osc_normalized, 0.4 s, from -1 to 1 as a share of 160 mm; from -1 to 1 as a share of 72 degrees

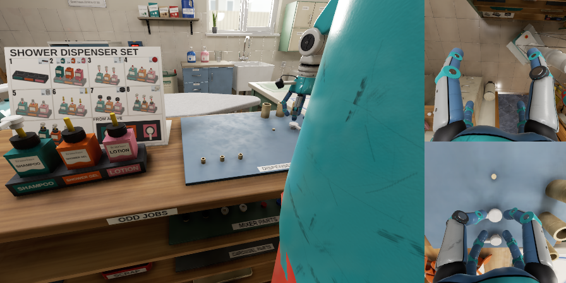R 165 -691 63, 0 0 -100, -6 -100 0, 43, tips 0 -28 123, 28 0 123, 0 28 123, -28 0 123. L 436 285 323, 0 0 -100, 0 -100 0, 126, tips 0 73 123, 73 0 123, 0 -73 123, -73 0 123. Base. Head -58 31. Camera 124 -76 281, 45 -73 -52, -85 -53 0

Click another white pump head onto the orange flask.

[-0.003, 0.004, -0.111, 0.000, 0.000, 0.000, 0.32, 0.000, 0.000, 0.000, 0.000, 0.000, 0.000, 0.000, 0.000, 0.000, 0.000, 0.000, 0.000, 0.000, 0.000, 0.000, 0.000, 0.000, 0.000, -1.00, 0.000, 0.000, 0.000, 0.000, 0.000, 0.000, 0.000, 0.000, 0.000, 0.000, 0.000, 0.000, 0.000, 0.000, 0.000, 0.000, 0.000]
